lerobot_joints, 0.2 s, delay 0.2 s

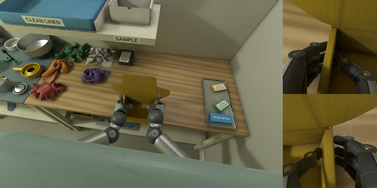R joints 0 5 -52 93 51 -52 92, 492 -32 56, 64 -3 -76, -1 -100 3, 18, tips 0 -21 143, 23 14 146, 0 14 145, -23 14 146. L joints -2 28 -53 100 42 -46 117, 488 175 41, 72 10 -69, 11 -99 -2, 3, tips 0 12 142, 23 -8 147, 0 -9 147, -23 -10 146. Torso joints 903. Base. Head 8 59. Camera 118 11 814, 51 8 -86, 15 -99 0
{"right_j1.pos": -0.1, "right_j2.pos": 5.5, "right_j3.pos": -51.5, "right_j4.pos": 93.1, "right_j5.pos": 50.7, "right_j6.pos": -51.7, "right_j7.pos": 92.0, "right_grip.pos": 14, "right_thumb_x.pos": 0.0, "right_thumb_y.pos": -21.2, "right_thumb_z.pos": 143.1, "right_index_x.pos": 23.0, "right_index_y.pos": 14.1, "right_index_z.pos": 145.9, "right_middle_x.pos": 0.0, "right_middle_y.pos": 14.4, "right_middle_z.pos": 145.4, "right_ring_x.pos": -23.0, "right_ring_y.pos": 14.4, "right_ring_z.pos": 145.7, "left_j1.pos": -2.3, "left_j2.pos": 27.7, "left_j3.pos": -52.6, "left_j4.pos": 99.7, "left_j5.pos": 41.8, "left_j6.pos": -46.3, "left_j7.pos": 116.5, "left_grip.pos": 3, "left_thumb_x.pos": 0.0, "left_thumb_y.pos": 12.3, "left_thumb_z.pos": 142.4, "left_index_x.pos": 23.0, "left_index_y.pos": -8.3, "left_index_z.pos": 146.7, "left_middle_x.pos": 0.0, "left_middle_y.pos": -8.8, "left_middle_z.pos": 146.5, "left_ring_x.pos": -23.0, "left_ring_y.pos": -9.6, "left_ring_z.pos": 145.9, "t1.pos": 902.6, "forward.pos": 0.0, "left.pos": 0.0, "turn_left.pos": 0.0, "pan.pos": 8.4, "tilt.pos": 58.9}

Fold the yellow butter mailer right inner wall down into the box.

{"right_j1.pos": -0.2, "right_j2.pos": 6.1, "right_j3.pos": -51.4, "right_j4.pos": 93.6, "right_j5.pos": 50.9, "right_j6.pos": -51.4, "right_j7.pos": 91.6, "right_grip.pos": 2, "right_thumb_x.pos": 0.0, "right_thumb_y.pos": -1.2, "right_thumb_z.pos": 136.1, "right_index_x.pos": 23.0, "right_index_y.pos": 2.1, "right_index_z.pos": 140.8, "right_middle_x.pos": 0.0, "right_middle_y.pos": 2.4, "right_middle_z.pos": 141.4, "right_ring_x.pos": -23.0, "right_ring_y.pos": 1.4, "right_ring_z.pos": 140.7, "left_j1.pos": -2.4, "left_j2.pos": 27.5, "left_j3.pos": -52.6, "left_j4.pos": 98.7, "left_j5.pos": 41.1, "left_j6.pos": -46.0, "left_j7.pos": 117.0, "left_grip.pos": 0, "left_thumb_x.pos": 0.0, "left_thumb_y.pos": -2.4, "left_thumb_z.pos": 136.1, "left_index_x.pos": 23.0, "left_index_y.pos": 3.1, "left_index_z.pos": 141.6, "left_middle_x.pos": 0.0, "left_middle_y.pos": 3.0, "left_middle_z.pos": 141.4, "left_ring_x.pos": -23.0, "left_ring_y.pos": 0.4, "left_ring_z.pos": 142.0, "t1.pos": 902.1, "forward.pos": 0.1, "left.pos": -0.1, "turn_left.pos": 0.0, "pan.pos": 8.4, "tilt.pos": 58.9}
